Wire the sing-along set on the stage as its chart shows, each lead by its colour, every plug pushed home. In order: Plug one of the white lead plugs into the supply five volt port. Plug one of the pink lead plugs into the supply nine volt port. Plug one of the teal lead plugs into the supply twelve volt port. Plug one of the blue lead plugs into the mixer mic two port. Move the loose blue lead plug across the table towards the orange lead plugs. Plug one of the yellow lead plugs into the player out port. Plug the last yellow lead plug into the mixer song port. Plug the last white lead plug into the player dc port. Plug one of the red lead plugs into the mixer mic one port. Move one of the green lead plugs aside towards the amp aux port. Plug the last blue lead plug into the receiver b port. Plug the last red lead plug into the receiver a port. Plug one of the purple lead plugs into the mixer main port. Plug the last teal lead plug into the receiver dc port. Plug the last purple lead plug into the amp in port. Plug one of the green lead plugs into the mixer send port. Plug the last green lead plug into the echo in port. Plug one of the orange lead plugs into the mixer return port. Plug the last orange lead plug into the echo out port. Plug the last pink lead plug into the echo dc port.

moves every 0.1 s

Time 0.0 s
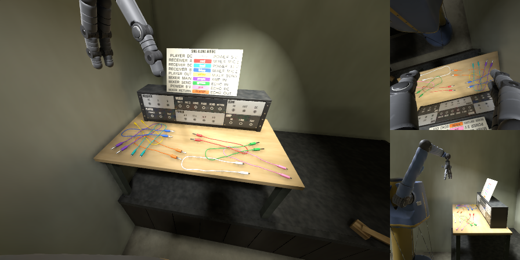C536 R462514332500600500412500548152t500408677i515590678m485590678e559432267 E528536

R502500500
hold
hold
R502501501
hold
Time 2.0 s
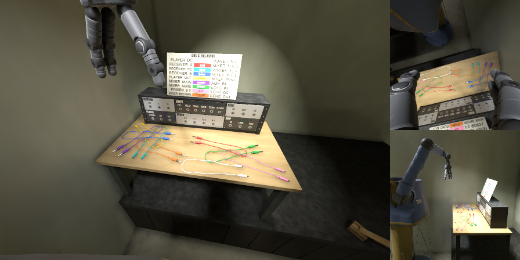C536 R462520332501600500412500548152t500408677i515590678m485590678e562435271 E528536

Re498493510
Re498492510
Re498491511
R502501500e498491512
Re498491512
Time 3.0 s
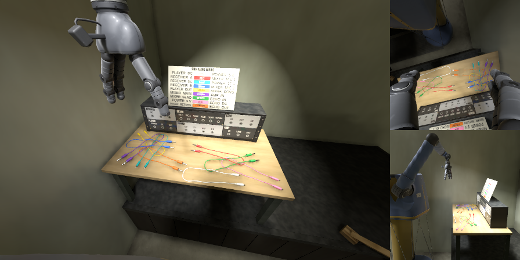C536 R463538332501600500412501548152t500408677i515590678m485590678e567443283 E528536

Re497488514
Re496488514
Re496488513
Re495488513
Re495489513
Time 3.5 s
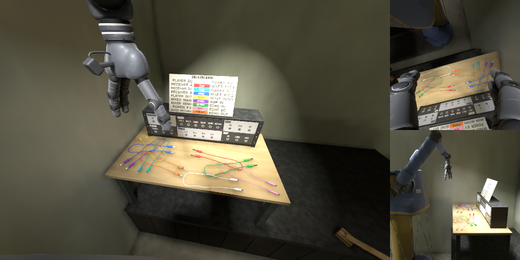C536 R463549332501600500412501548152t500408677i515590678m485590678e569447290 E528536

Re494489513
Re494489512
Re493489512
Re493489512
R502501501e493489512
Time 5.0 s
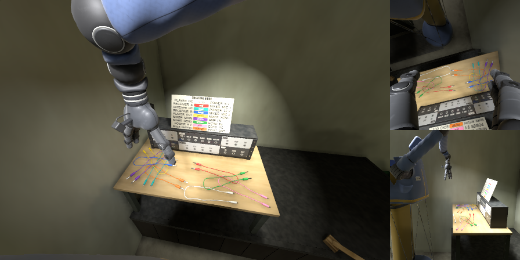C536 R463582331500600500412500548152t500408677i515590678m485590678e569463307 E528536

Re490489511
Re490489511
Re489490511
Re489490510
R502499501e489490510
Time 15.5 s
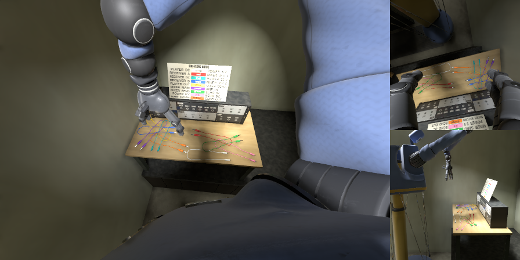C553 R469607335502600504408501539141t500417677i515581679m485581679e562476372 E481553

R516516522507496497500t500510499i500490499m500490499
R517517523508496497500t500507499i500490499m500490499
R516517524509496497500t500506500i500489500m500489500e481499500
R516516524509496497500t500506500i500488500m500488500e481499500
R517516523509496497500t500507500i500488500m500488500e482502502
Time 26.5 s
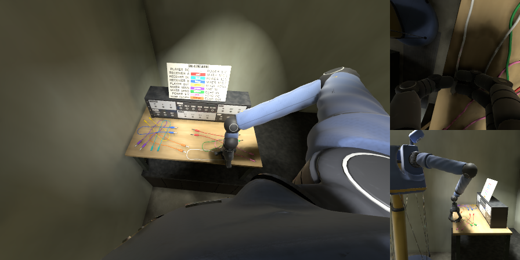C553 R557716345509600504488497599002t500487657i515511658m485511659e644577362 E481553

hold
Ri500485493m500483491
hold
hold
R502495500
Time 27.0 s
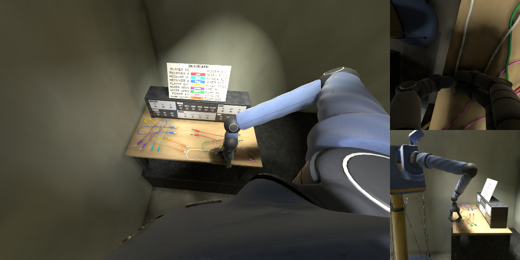C553 R557716345509600504488497599002t500486658i515511658m485511659e644576362 E481553

R501485500
R498471502500498500500m500484491
R493463507500495500500t500516491i500488494m500486493
R479467519500488500500e476480521
R464477532499481499500t500517489i500487493m500484492e459485533
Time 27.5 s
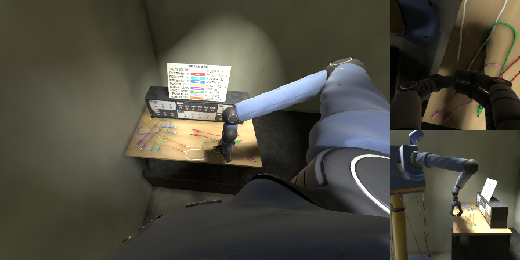C553 R550701351508600505475497597002t500487659i515511660m485511660e643569364 E481553

R455488540499477499500i500486492e449491536
R453496542500475499500t500516490i500487493m500485492e448494534
R453499541500475500500t500518488i500486492m500484491e448495530
R453499541500475500500t500520486i500484490m500482489e450496527
R454499541500475500500t500521486i500483490e451496524
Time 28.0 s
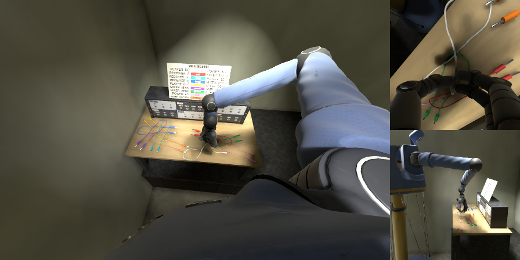C553 R525699373507600507435499576001t500487659i515511660m485511660e620566379 E481553

R454499542501475500500e451495522
R453499541501475500500m500481489e450496520
R453499542501475500500e452495518
R453499542500475500500e452495516
R454498542500475500500e452495514
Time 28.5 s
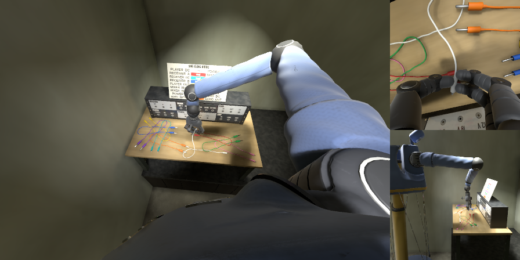C553 R500698395504600509408500539001t500487659i515510660m485511661e598563388 E481553

R454499542501475501500e451496512
R457501543501476501500e453496510
R469506543501482500500e460500507
R482511541501488500500e467503505
R495514534501494501500e477507503
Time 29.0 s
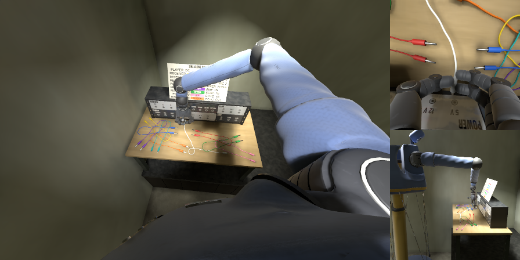C553 R483701418501600510400501507001t500487659i515510660m485511661e579562392 E481553

R501513528
R504508519
R503506510t500520486i500485491m500482489
R502503504t500518488i500486492m500483491
R501502500501500500500t500516489i500488493m500485492
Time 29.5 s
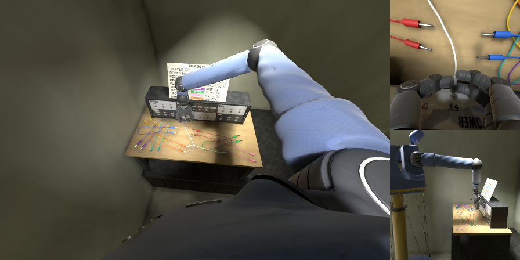C553 R483704425500599510400500506001t500487659i515510660m485511661e576564392 E481553

hold
R502500499
hold
hold
hold
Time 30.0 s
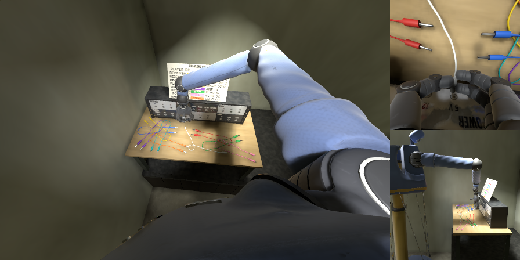C553 R483704425500599511400500506001t500487659i515510660m485511661e576564392 E481553

hold
R501500499
hold
hold
hold
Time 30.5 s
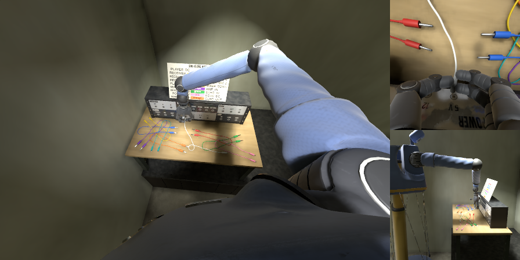C553 R483704425500599511400500506001t500487659i515510660m485511661e576564392 E481553

R501500502499498500500
R500499504499496500500
R500499505
R501500505
R502500506
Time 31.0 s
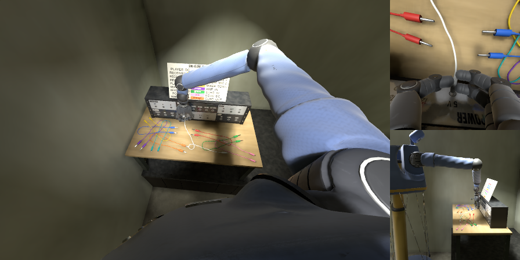C553 R483704427500600510400500502001t500487659i515510660m485511661e576564392 E481553

R502500506
R502500506
R502500509t500518488i500487492m500484491
R502500512t500520487i500485491m500482490
R503499515t500522484i500483489m500481488
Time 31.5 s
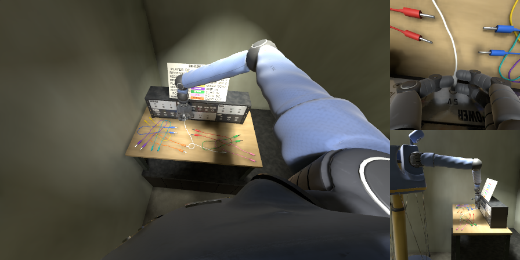C553 R483704430500600509400500502002t500487659i515511661m485511661e575564393 E481553

R503499514
R503499515
hold
R503498515
R503497514
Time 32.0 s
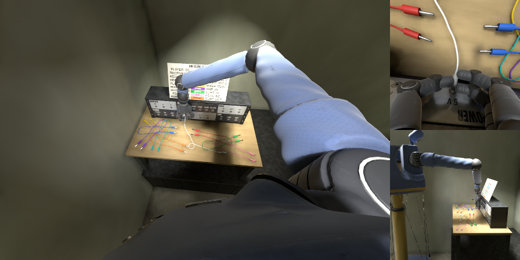C553 R483705431500600509400500502002t500487659i515512663m485511661e574565394 E481553

hold
R503497513
R503497509e492495501
R502497503e493495501
R501497492e494497501
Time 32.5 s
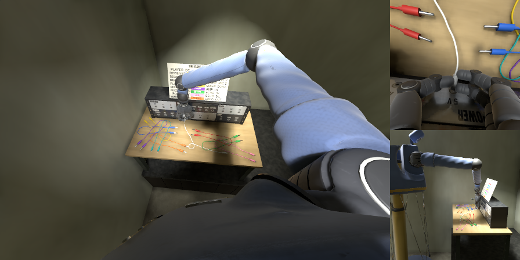C553 R483705430500599510400500502002t500487659i515512662m485511661e574564393 E481553

R500498480500501500500e498500500
R499500465500502500500t500520486i500483489m500481489e498502500
R499501457500503500500t500517489i500486491m500484491e498503500
R500503456500504500500t500516489i500487491m500485491e496506500
R500508460501504500500t500517489i500486491m500484491e493509500
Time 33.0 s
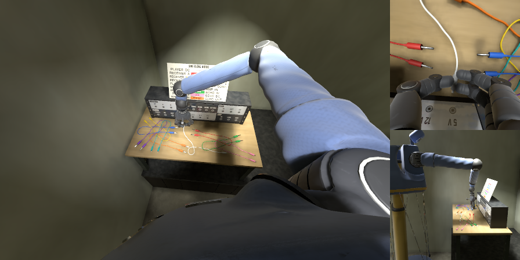C553 R482705411501599511400500507002t500487659i515511662m485511661e578565392 E481553

R500516470500503500500t500516489i500487491m500485491e489513500
R499522481500502500500e487515500
R500523491i500487492e487514500
R501519496
R501512500
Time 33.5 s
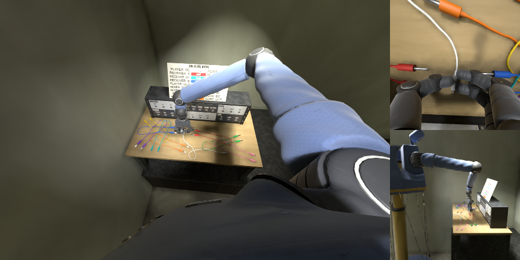C553 R481714404501599511400500510002t500487659i515511662m485511661e576571391 E481553

R502508499
R502504499500500501500
Rt500517489m500484491
Rt500519487i500485491m500482490
R501503499t500521485i500483490m500481488
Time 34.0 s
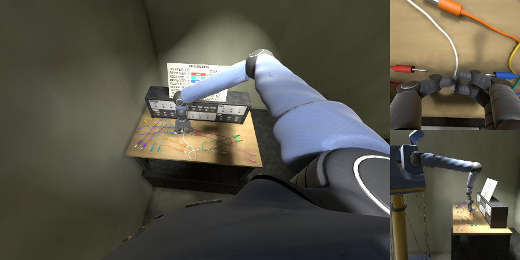C553 R481715404500599511401499510002t500487659i515511662m485511661e576572392 E481553

Rt500517489i500487492m500485491
Rt500506497i500495498m500494498
Rt500499500i500501500m500501500
Rt500498500i500502500m500502500
Rt500497500i500504500m500503500
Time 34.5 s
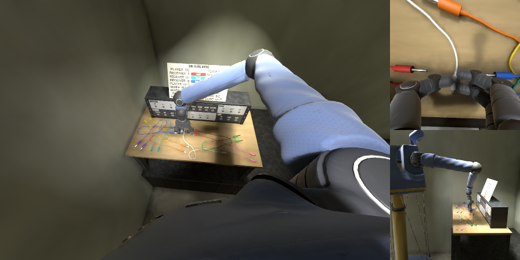C553 R481715404500599511401499510004t500485659i515512661m485512661e576573392 E481553

Rt500496500i500505501m500504500
Rt500490500i500511500m500509499
Rt500493499i500511499
Rt500497499i500510499m500505499
Ri500504499
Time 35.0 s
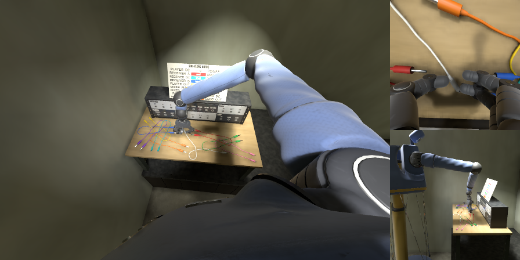C553 R481716404501599511400499510024t500477659i515524660m485521660e576573391 E481553

Ri500499500
Ri500497500
Ri500497500
hold
Rm500499500
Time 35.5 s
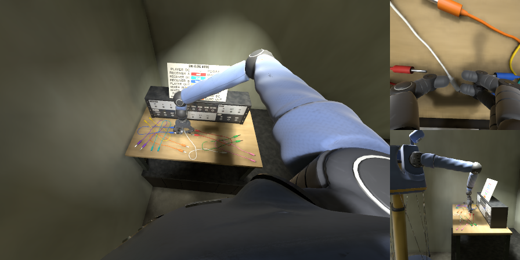C553 R481716404501599511400499510022t500477659i515522660m485522660e576573391 E481553

hold
hold
hold
R501501500
hold
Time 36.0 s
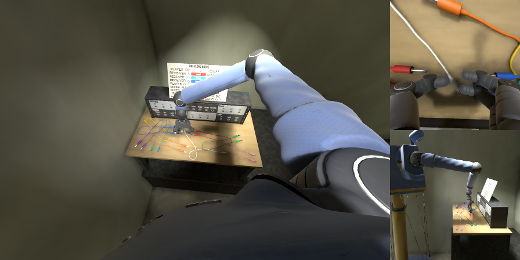C553 R481716404501599511400499510021t500477659i515522660m485521660e576573391 E481553

hold
hold
R501499499500496500500
R502497499500491500500
R503497500500484500500
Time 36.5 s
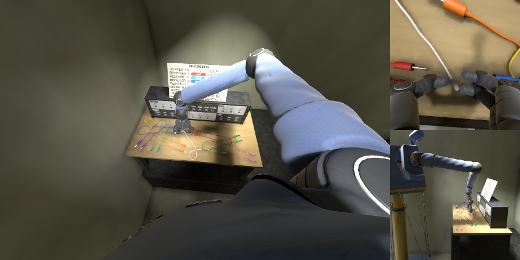C553 R481715404500599511400500501021t500477659i515522660m485521660e576572391 E481553

R504499501500479500500
R503501501500477500500e494491502
R503502501500477500500
R502503501500481500500
R502504500500488500500
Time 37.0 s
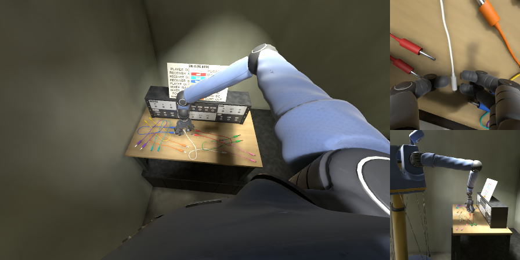C553 R482716405496599510407500464021t500477659i515522660m485521660e577568392 E481553

R502503500500494501500
hold
R502501499
Ri500499501
hold
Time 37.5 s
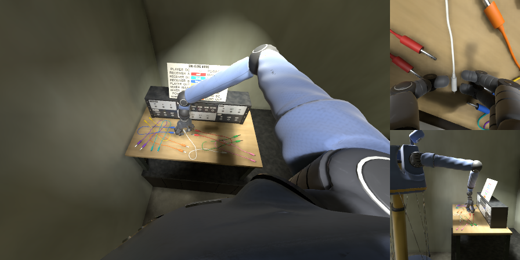C553 R482716405495599510408499461021t500477659i515521660m485521660e578568392 E481553

hold
Rt500505500i500495500m500495500
hold
Ri500495500m500495500
Rt500503500i500496501m500495500
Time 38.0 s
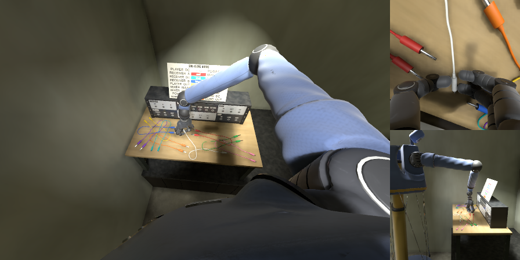C553 R482716405495599510408499461011t500482659i515515660m485516660e578568392 E481553

Rt500503500i500496501m500495500
Rt500504500i500496501m500495500
Rt500504500i500495500m500495500
Rt500499500i500495500m500500499
Rt500503498i500497499m500496498
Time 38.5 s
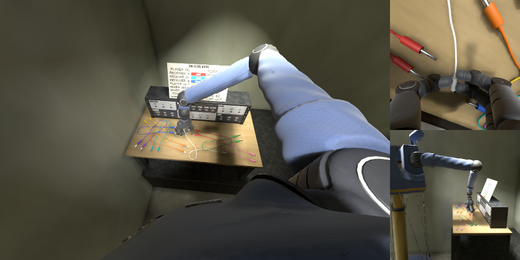C553 R482716405495599510408499461005t500484659i515510660m485512660e578568392 E481553

hold
Rt500505498
Rt500504498
hold
hold
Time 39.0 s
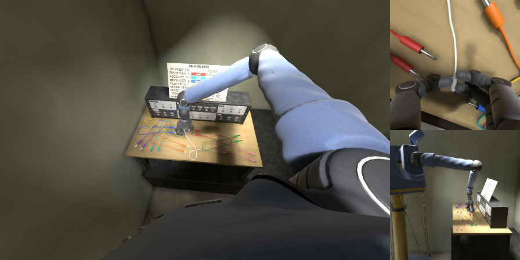C553 R482716405495599510408499461004t500485659i515510660m485511660e578568392 E481553

R502493499
R502484499
R501470500500501500500e495481502
R500462502500505500500e493474503
R498463510499519500500t500505498i500497499m500495498
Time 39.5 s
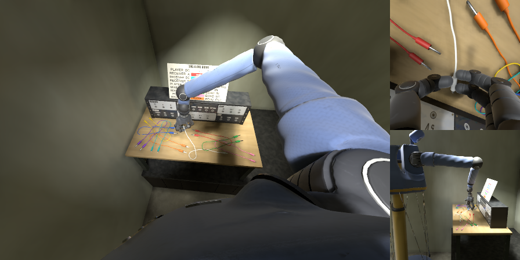C553 R482702405495599511406499467003t500485659i515510660m485511661e580560392 E481553

R499476517498531499500
R499491529498530499500t500506497i500496498m500494497
R500506535498523499500
R502513533499512500500t500507496i500495497m500493496e479511502
R503513526500504500500e484508501
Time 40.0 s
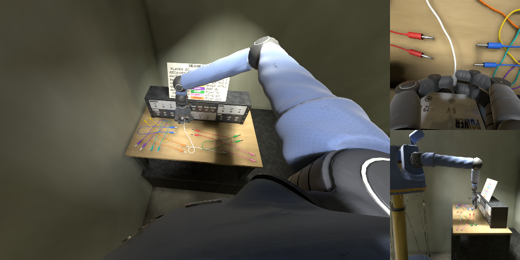C553 R482702421501600508400500506003t500485659i515510660m485511661e577562392 E481553

R504509517t500508495m500492496e487504501
R503506510
hold
Rt500510495i500494497m500491495
hold
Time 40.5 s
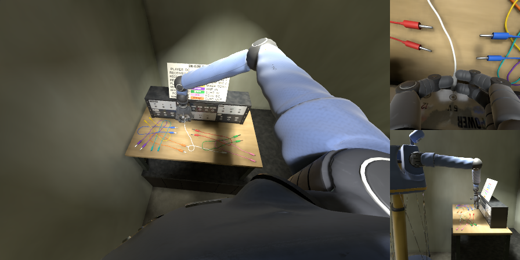C553 R482704425501600508400500506003t500485659i515510660m485511661e575563392 E481553

hold
R501502502502501500500t500511493i500492496m500489494
R500503505502502500500
R500502505
R501501505
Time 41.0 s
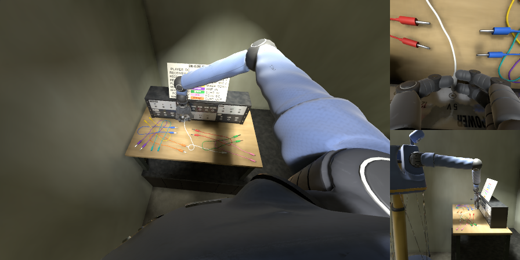C553 R482704427501599510400500508003t500485659i515510660m485511661e574564392 E481553

R502500505t500513492i500491495m500488493
R502500505
R502499506
R502500507t500514491i500490494m500487492
R502499509t500515490i500489493m500486492
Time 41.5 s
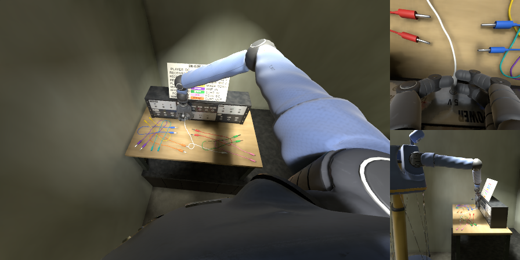C553 R483704429501600510400500508002t500486659i515510660m485511661e574564393 E481553

R502499510
R502499510
R502499509t500516490i500488493m500485492
R502499510
Rt500517489i500487492m500485491
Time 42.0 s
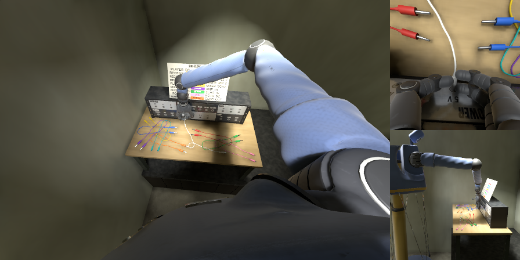C553 R483704432501600509400500507002t500486659i515509660m485511661e573564393 E481553

hold
Rt500518488i500486492m500484490
R502500508
R501500504t500512491i500492494m500490493
R501500500t500501497i500503498m500501497
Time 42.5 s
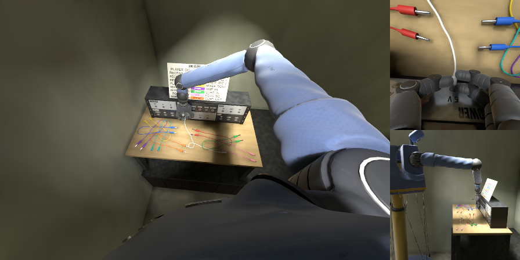C553 R483704432501600510400500508002t500485659i515509660m485511661e573565393 E481553

R501500499t500493500i500511500m500509499
Rt500491501i500512501m500510500
Rt500491502m500510501
Rt500497500m500508501
Ri500501500m500505500
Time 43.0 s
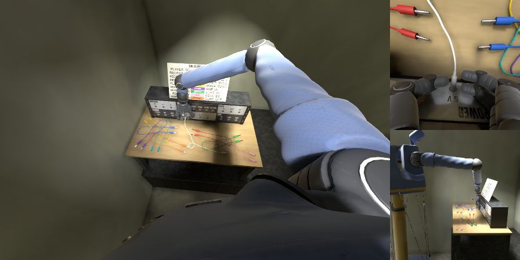C553 R483704431501599510400500508023t500476659i515521660m485522660e574564392 E481553

Rm500501500
Rm500498500
Rm500497500
hold
hold
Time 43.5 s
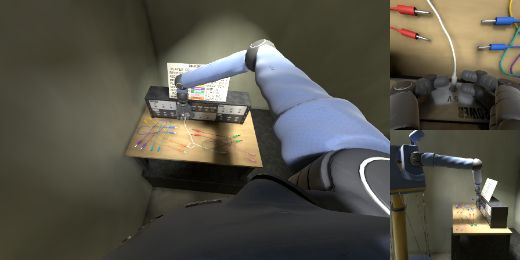C553 R483704431501599510400500508022t500477659i515521660m485522660e574564392 E481553

R501492495e493493501
R500482488500501500500e496488501
R498473473500508500500e499486501
R499471459499515500500e500488501
R510475451499520500500e510493499
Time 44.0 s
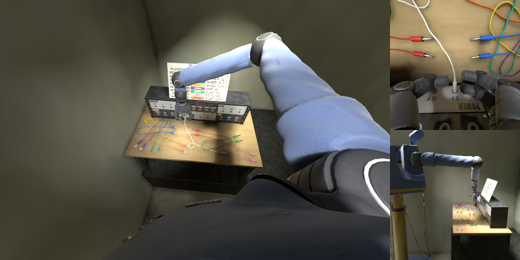C553 R482692418502599510402500522022t500477659i515521660m485521660e577558392 E481553

R524482450499523500500e518496498
R541490457499522500500e528498495
R554498463499520500500e539501492
R559498469499519500500
R560502468498519500500
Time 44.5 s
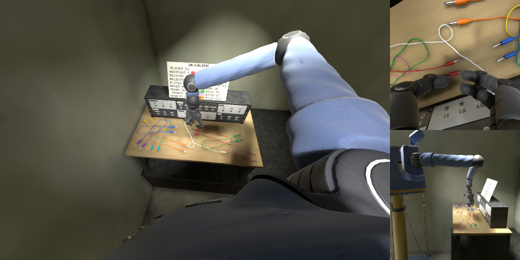C553 R505687398505599509417499556022t500477659i515521660m485521660e599556388 E481553

R559499469498519500500
R560501469498519499500e544499483
R558500469499518500500e543498480
R558500469499518500500e546498477
R558501469499518500500
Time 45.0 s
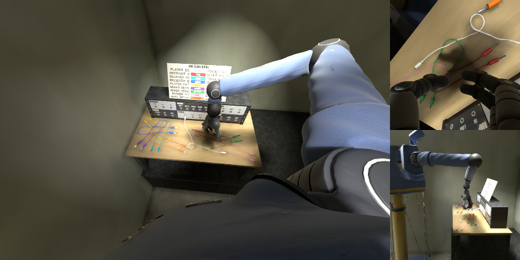C553 R535688381506600505441499581022t500477659i515521660m485521660e627558376 E481553

R559500470499519500500
R558500469499518500500
R559500469499518500500e547498463
R559500469499518500500e546497459
R558500469499518500500e546497455
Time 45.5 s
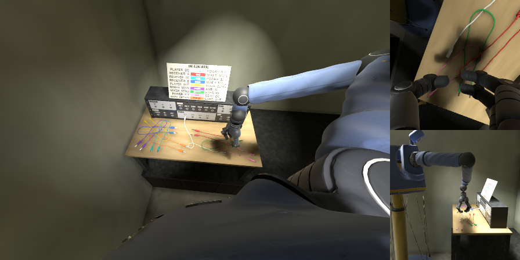C553 R565687365507600502471500596022t500477659i515521660m485521660e656558353 E481553

R558500469499519500500e545498450
R558500469500519500500
R557500470500518500500
R556501470500517500500
R554503472499519500500
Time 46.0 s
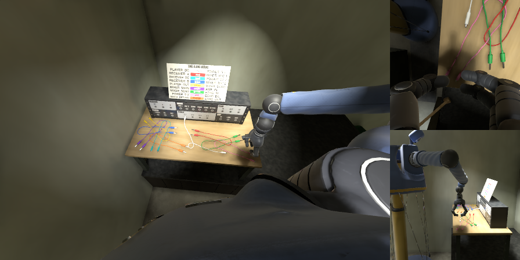C553 R591687351507600500501500600022t500477659i515521660m485521660e681557320 E481553

R550507474499520500500
R536516481500522500500
R519525490500523500500
R507523497500518500500
R502515501500511500500
